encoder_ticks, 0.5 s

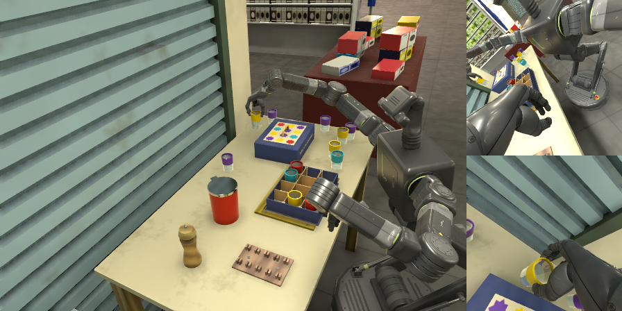R joints 135 59 -109 66 80 -78 34, 590 -531 208, 1 -1 -100, 87 -50 1, 50, tips 15 13 124, 24 77 126, 6 78 125, -10 42 57, -22 42 51. L joints 119 62 -83 89 139 -108 -74, 401 296 191, 0 0 -100, 47 88 0, 10, tips 14 -35 124, 24 -59 125, 6 -59 125, -10 -40 66, -22 -39 60. Torso joints 194. Base. Camera 658 1107 970, 4 -85 -52, -100 1 -8
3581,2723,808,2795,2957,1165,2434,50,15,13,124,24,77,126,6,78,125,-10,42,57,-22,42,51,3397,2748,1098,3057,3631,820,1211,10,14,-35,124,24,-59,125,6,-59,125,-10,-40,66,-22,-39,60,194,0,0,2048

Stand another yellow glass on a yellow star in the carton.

3610,2740,832,3058,2982,1128,2547,35,16,25,123,23,71,125,6,72,124,-10,42,57,-21,41,52,3397,2748,1098,3057,3630,820,1210,10,14,-35,124,24,-60,125,6,-59,125,-10,-40,66,-21,-39,60,195,0,0,2048
